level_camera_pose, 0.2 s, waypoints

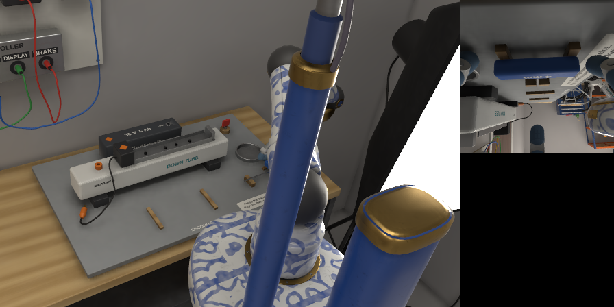R 226 918 1159, -57 71 -41, 17 -39 -90, 114, tips 0 -72 146, 54 31 147, -53 31 147. Base. Camera 1797, 7 61 79, 99 -11 0
R557729540443571459517461410114t500500500i500500500m500500500 B500500500

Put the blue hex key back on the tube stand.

R558727541443570458517459410118t500494499m501500500
